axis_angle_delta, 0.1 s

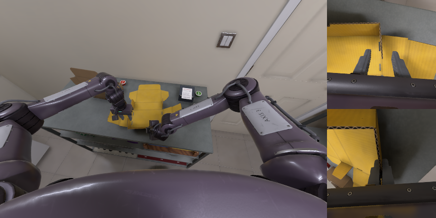R 438 83 44, 49 35 -80, -85 -1 -53, 3. L 479 228 107, -2 0 -100, 9 100 0, 40. Base. Head -1 55. Camera 127 1 708, 57 -1 -82, -1 -100 0

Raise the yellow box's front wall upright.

right position: 0.7 0.0 0.1; rotation: 0.01 1.00 0.00 8.6; gripper: 0.0
left position: 1.7 0.3 1.0; rotation: -0.01 -0.17 -0.99 8.6; gripper: 8.0
base: 0.0 0.0 0.0
head: 0.1 0.0
